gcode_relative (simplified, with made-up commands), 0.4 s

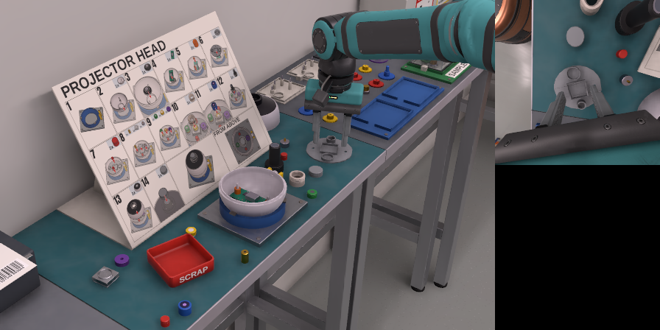R 684 -216 32, 0 0 -100, 85 53 0, 47. Camera -72 837 803, 57 -61 -55, -73 -69 1

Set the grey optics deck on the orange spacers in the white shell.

G91 G1 X0.9 Y-0.7 Z-11.5
